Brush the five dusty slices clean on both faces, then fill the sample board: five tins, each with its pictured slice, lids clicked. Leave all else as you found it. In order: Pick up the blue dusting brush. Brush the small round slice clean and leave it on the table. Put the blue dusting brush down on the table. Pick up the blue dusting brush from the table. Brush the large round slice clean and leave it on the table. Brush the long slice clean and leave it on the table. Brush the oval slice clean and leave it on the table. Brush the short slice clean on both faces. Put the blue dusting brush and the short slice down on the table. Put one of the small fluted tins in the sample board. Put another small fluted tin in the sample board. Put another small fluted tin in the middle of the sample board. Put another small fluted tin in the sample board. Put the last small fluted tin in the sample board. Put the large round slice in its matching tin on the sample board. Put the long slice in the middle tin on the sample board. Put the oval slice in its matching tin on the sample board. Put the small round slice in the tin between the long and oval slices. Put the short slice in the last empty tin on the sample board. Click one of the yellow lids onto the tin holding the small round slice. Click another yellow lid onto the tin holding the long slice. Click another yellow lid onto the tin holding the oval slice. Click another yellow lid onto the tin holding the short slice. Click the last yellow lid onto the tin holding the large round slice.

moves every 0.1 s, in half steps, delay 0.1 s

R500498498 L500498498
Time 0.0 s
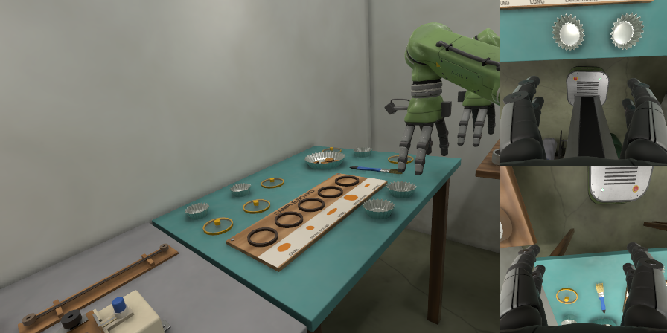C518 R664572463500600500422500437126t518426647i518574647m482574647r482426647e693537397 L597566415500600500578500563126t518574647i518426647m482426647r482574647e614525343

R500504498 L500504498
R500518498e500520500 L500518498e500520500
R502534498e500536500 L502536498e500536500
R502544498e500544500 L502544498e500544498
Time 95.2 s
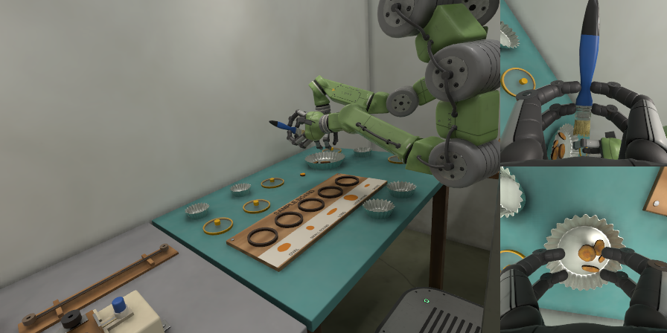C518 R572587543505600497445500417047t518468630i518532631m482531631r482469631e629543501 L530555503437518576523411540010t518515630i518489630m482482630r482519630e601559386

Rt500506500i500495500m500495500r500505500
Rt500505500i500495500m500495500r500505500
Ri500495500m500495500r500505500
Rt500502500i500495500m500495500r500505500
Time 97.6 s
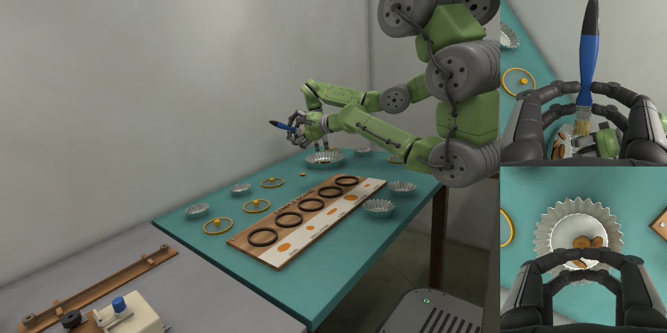C518 R564589543509600500489501401000t518492631i518505631m482506631r482494631e623540503 L530555503437518576523411540010t518515630i518489630m482482630r482519630e601559386

R484550498500464500500m500495497r500505497
R494568498m500496497r500504497
R502558498
R502534500
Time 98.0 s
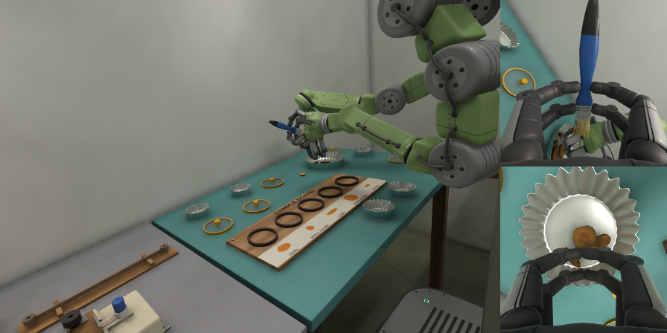C518 R560599543511599502517500401000t518492631i518505631m482506631r482494631e620541503 L530555502437518576523411540010t518515630i518489630m482482630r482519630e601559386

R502514500t500501499i500497498m500496498 Lm500508497r500490495
R506506500
R514504510m500497498r500503498
R522504524
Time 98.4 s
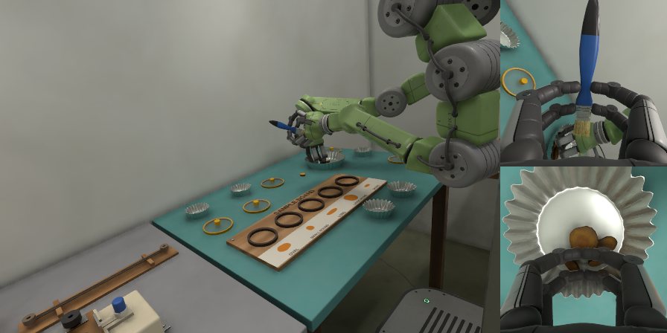C518 R560603543510599502516501401000t518492630i518504629m482506631r482494631e620543502 L531555502437518576523411540010t518515630i518489630m482482630r482519630e601559386

R526502530i500498499
R526500530
R518500518t500501499m500497498
hold
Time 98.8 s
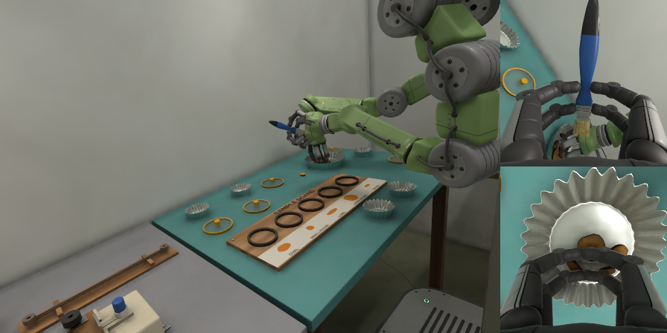C518 R564603548510600502516500401000t518492630i518504630m482506631r482494630e622543504 L530555503437518576523411540010t518515630i518489630m482482630r482519630e601559386

R502500500500500498500r500502499
Ri500498499
R502500498
Rm500498499
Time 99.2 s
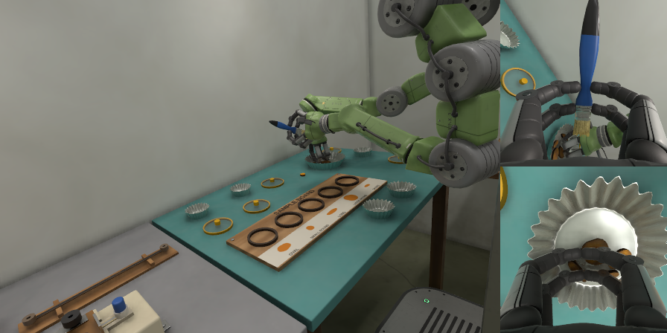C518 R565603549510599502516500401000t518491630i518504630m482507630r482494630e622543505 L530555502437518576523411540010t518515630i518489630m482482630r482519630e601559386

R502482498t500498500i500502500m500501500r500498500
R502456500t500489502i500514501m500514501r500486501
R502442500500492500500t500479502i500525501m500525501r500475501
R504448498502478498500t500479500i500526500m500526500r500474500
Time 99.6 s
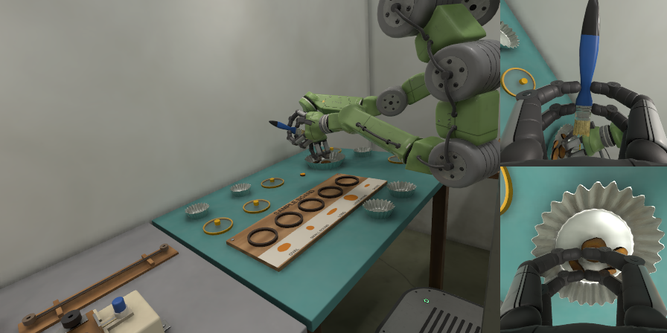C518 R565599549510599502516500401003t518488631i518507630m482509630r482491630e622542505 L530555503437518576523411540010t518515630i518489630m482482630r482519630e601559386

R506466496504462494500t500486499m500517499r500483499
R510488494506448492500i500508499m500507499r500493499
R510502494506440492500
R510504494506436492500
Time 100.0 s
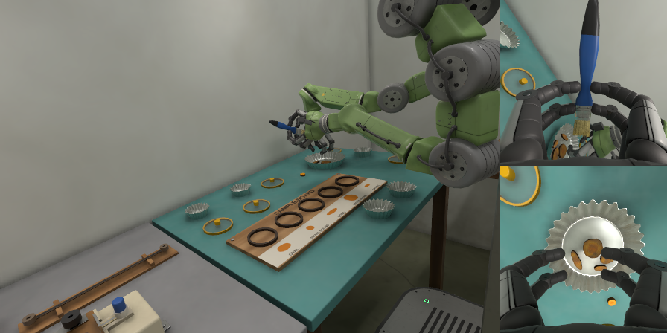C518 R566592549512599507540502408049t518467631i518532631m482533631r482467630e623540503 L530555502437518576523411540010t518515630i518489630m482482630r482519630e601559386

R510504496506436492500t500501500m500499500
R512504496506436492500r500501500
R512504494506440492500
R512504494506442492500m500499500
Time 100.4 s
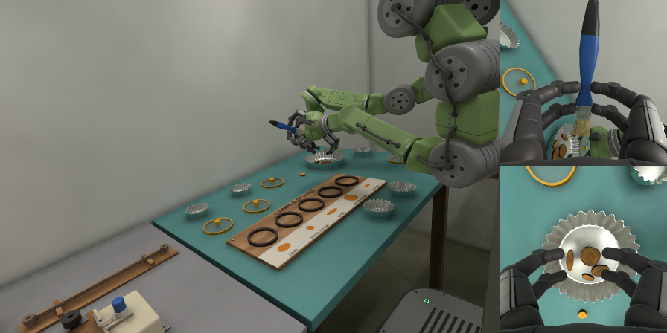C518 R568593549512598517577502436049t518467631i518532630m482533631r482467630e626541499 L530555503437518576523411540010t518515630i518489630m482482630r482519630e601559386

R508504496504456494500
R506502498502476498500
R504500500502490500500
R502500500
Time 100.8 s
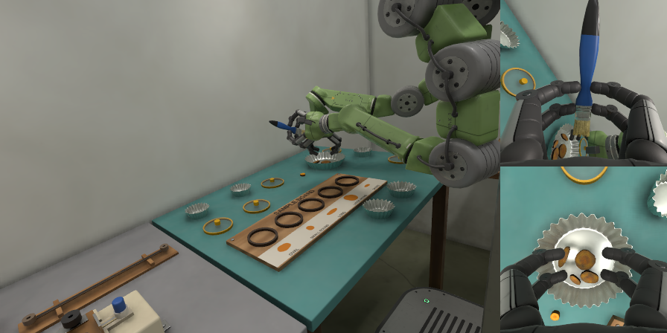C518 R569594548509597524593500463049t518468631i518532630m482532631r482467630e630543496 L530555502437518576523411540010t518515630i518489630m482482630r482519630e601559386

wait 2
Ri500499500m500499500r500501500
Rt500504500i500495500m500495500r500506500
hold
Rt500504500i500495500m500495500
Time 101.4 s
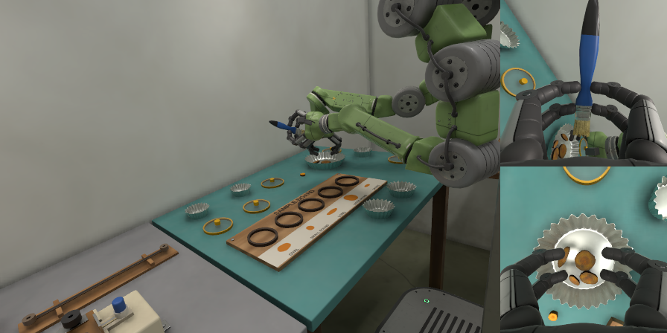C518 R569594548509597524594500465047t518469631i518531630m482531631r482469630e631543495 L530555503437518576523411540010t518515630i518489630m482482630r482519630e601559386

Rt500505500i500495500m500495500r500505500
Rt500505500i500495500m500495500r500505500
Ri500495500m500495500r500505500
Rt500503499i500495500m500495500r500505500
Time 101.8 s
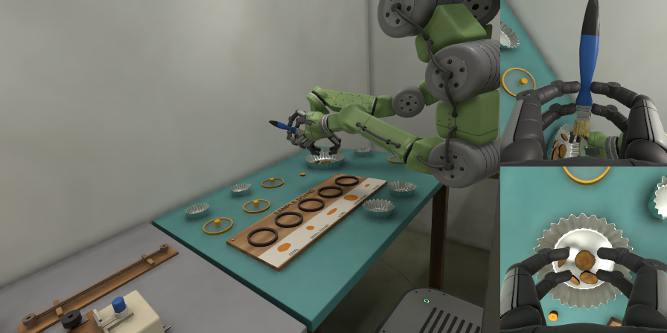C518 R569594548509597524594500465034t518475631i518525630m482525631r482475630e630543495 L530555503437518576523411540010t518515630i518489630m482482630r482519630e601559386

Ri500495500m500495500r500505500
Rt500503500i500495500m500495500r500505500
Rt500503500i500495500m500495500r500505500
Rt500504500i500495500m500495500r500505500
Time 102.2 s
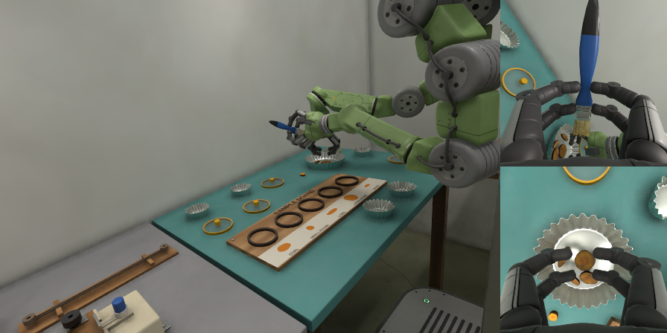C518 R569594548509597524594500465025t518478630i518519630m482519630r482481630e630543495 L530555503437518576523411540010t518515630i518489630m482482630r482519630e601559386

Rt500504500i500495500m500495500r500505500
Rt500504500i500495500m500495500r500505500
Rt500504500i500495500m500495500r500505500
Rt500504500i500495500m500495500r500505500
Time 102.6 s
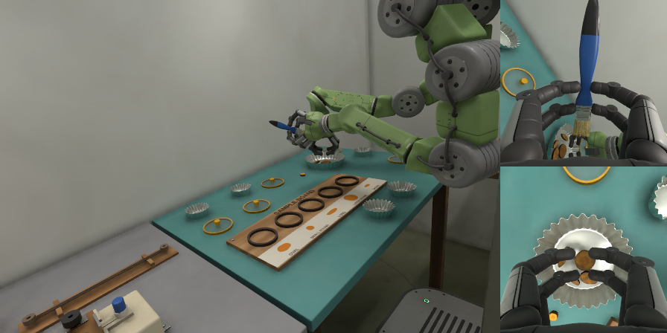C518 R569594548509597524594500465015t518483631i518514630m482513631r482487630e630543495 L530555503437518576523411540010t518515630i518489630m482482630r482519630e601559386

Rt500504500i500495500m500495500r500505500
Rt500504500i500495500m500495500r500505500
Rt500504500i500495500m500495500r500505500
Rt500505500i500496500
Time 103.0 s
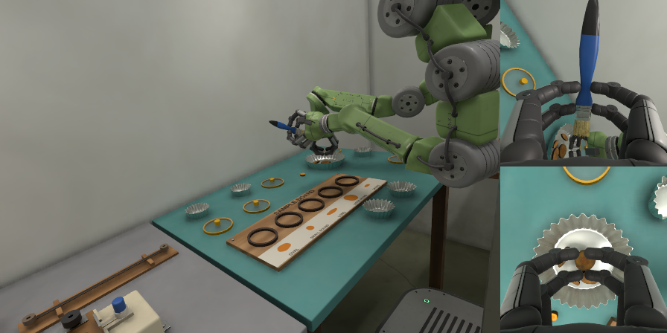C518 R569594548509597524594500465004t518488631i518508630m482508631r482492631e630543495 L530555503437518576523411540010t518515630i518489630m482482630r482519630e601559386

Rt500505500
R504498496496508502500t500505500
R508498488492522504500t500501499i500498499m500497498r500503498
R512498484490530506500t500502498i500495497m500494497r500506497
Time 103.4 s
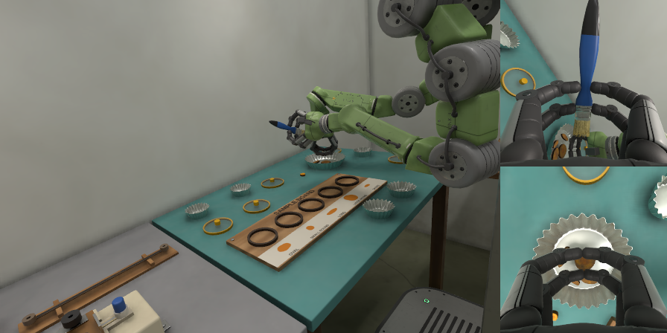C518 R569594548509597523593500463000t518492631i518506631m482507632r482494632e630543496 L530555503437518576523411540010t518515630i518489630m482482630r482519630e601559386

R514498484488532508500
R514500484486532508500
R512502484486532506500i500496498
R510518488490524504500
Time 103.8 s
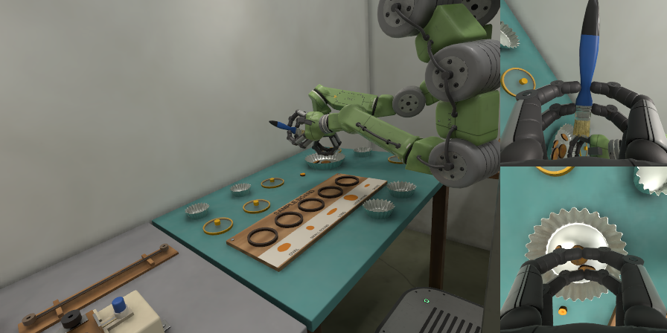C518 R572594544508599513582501443000t518492631i518505631m482506631r482494631e632544496 L530555503437518576523411540010t518515630i518489630m482482630r482519630e601559386

R506540494496512504500m500495497r500504497 Lm500508496r500491496
R504548496m500496497
R502534498i500497498
R502516500500500500500t500501499r500504498
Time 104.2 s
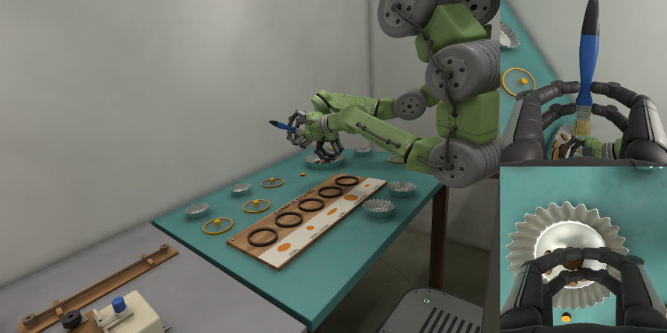C518 R573601543507599508575500434000t518492631i518505631m482506631r482494631e633547496 L530555503437518576523411540010t518515630i518489630m482482630r482519630e601559386

L502498498
R504500516
R505500542m500497498r500503498
R505500546
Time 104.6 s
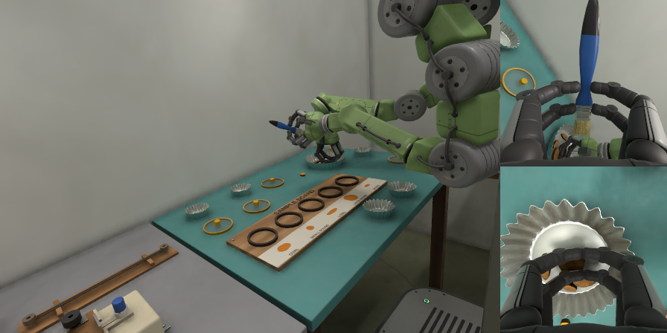C518 R573603544507599507575500434000t518492631i518505630m482506631r482494631e633547497 L530555502437518576523411540010t518515630i518489630m482482630r482519630e601559386

hold
hold
Rr500502499
hold
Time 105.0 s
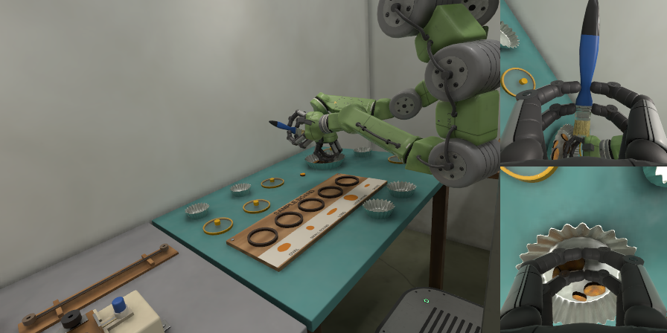C518 R574604550507599507575500434000t518492631i518505630m482507631r482494630e632546500 L530555503437518576523411540010t518515630i518489630m482482630r482519630e601559386

R502500500
Rm500497498
R502492500
R502468500
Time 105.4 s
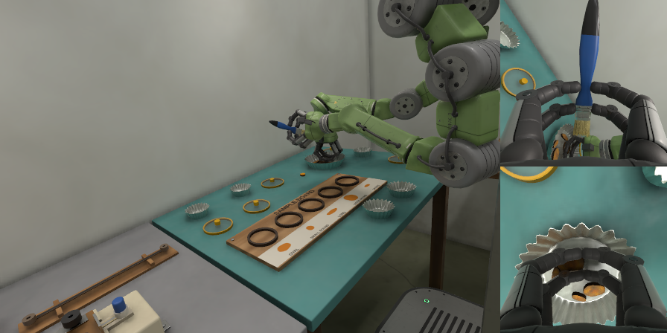C518 R574603550507599507575500434000t518492631i518505630m482506630r482494630e632546500 L530555502437518576523411540010t518515630i518489630m482482630r482519630e601559386

R498446500498494502500t500501499
R492456506490472506500m500498499
R486478512482450508500i500498499r500502499
R482492516478438510500
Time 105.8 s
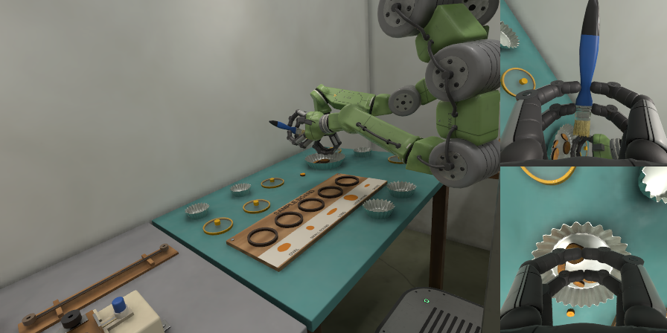C518 R573596550504600503583499445000t518492630i518504630m482507630r482494630e631543501 L531555502437518576523411540010t518515630i518489630m482482630r482519630e601559386

R482502516478440512500
R488526510484456508500m500498498
R494542504492476506500
R500538500
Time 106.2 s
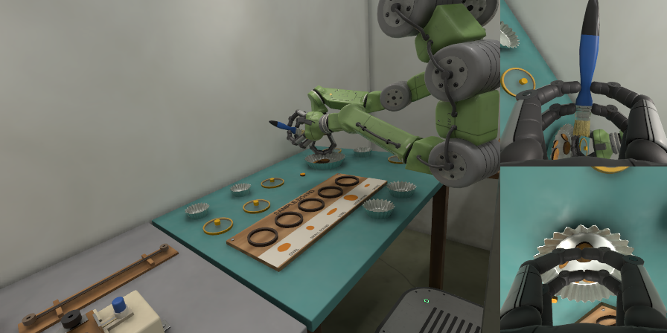C518 R569599553499600490598499478000t518492630i518505630m482507630r482494630e628539508 L530555503437518576523411540010t518515630i518489630m482482630r482519630e601559386

R502524500500498502500
R502510498m500498499
R500504494
R498500474t500503499i500496498m500496498r500504498
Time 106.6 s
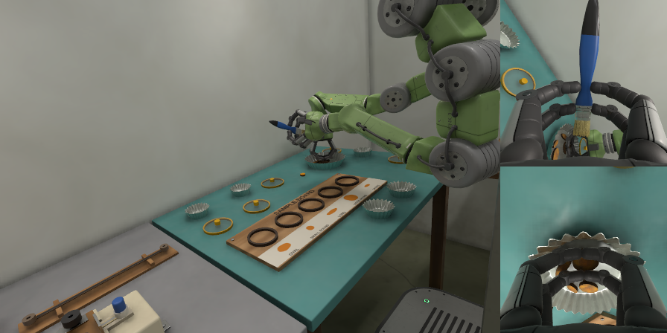C518 R569603553498599490598500481000t518492630i518504630m482507630r482494630e628541509 L531555502437518576523411540010t518515630i518489630m482482630r482519630e601559386

R497500458t500503498i500495497m500494497r500505497
R498500466
Rt500503498r500506497
Rm500494498
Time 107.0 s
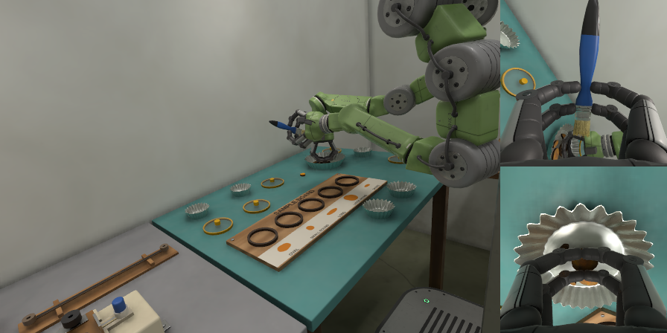C518 R568603547498599490598500481000t518492630i518504630m482506630r482494630e629543505 L530555502437518576523411540010t518515630i518489630m482482630r482519630e601559386

hold
R502498500i500495498
R502480500t500500499i500500499m500498498r500502498
R502456498t500489502i500513502m500511501r500488501e498478502 Le500502500
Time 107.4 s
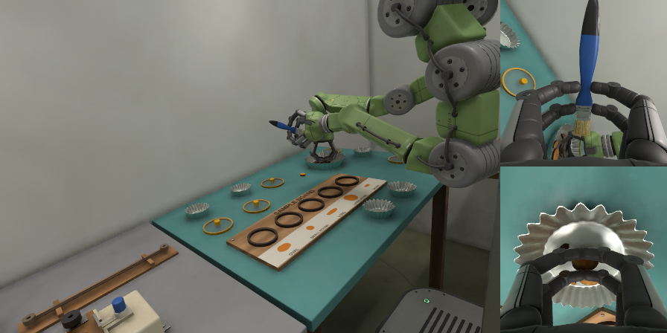C518 R568603547498599490598500480000t518492630i518504630m482506630r482494630e629543505 L530555503437518576523411540010t518515630i518489630m482482630r482519630e601559386

R502444498504508498500t500479501i500525501m500523501r500477501
R506448500508518494500t500478502i500526501m500524501r500476501
R508468502514532490500r500483500
R508488502520546486500m500508499
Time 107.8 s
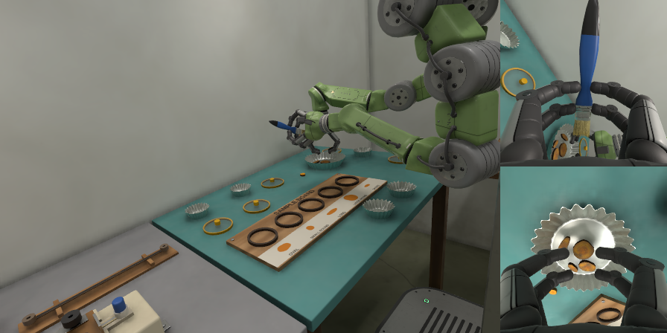C518 R569593547500600494596499472040t518471632i518527631m482527632r482473631e629539504 L530555502437518576523411540010t518515630i518489630m482482630r482519630e601559386

R510504502524552484500
R512506504526554484500
R510506504524552484500t500500499m500501500
R510506502522548486500
